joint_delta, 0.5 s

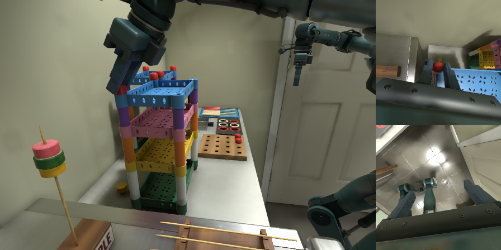R joints 111 72 -96 126 -76 98 -126, 347 -288 234, 0 0 -100, 0 -100 0, 110. L joints 107 52 -94 58 -96 69 17, 657 472 315, 57 10 -82, 17 -98 0, 25. Torso joints 341. Base. Camera 348 751 379, 45 -82 -36, -88 -48 -2

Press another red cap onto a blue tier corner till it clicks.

R500501500500500500500500 L511493505487505518492515 B500500500
